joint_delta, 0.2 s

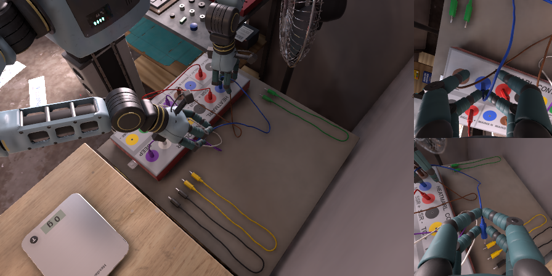R joints 100 56 -111 120 -101 34 -90, 491 -77 146, 39 56 -73, 89 -42 15, 0, tips 19 -7 130, 19 5 131, -19 13 131, -19 -11 131. L joints 114 38 -127 121 -89 62 8, 399 136 78, 7 1 -100, 34 -94 1, 44, tips 19 30 131, 19 -30 131, -19 -8 125, -19 9 125. Torso joints 732. Base. Camera 745 -328 751, -34 35 -87, 77 64 -4

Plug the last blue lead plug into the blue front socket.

R500498500497503500498500t500503499i500495498m500495499r500505498 L486495492494483489505499t500500500i500500500m500516491r500483491 B500500500
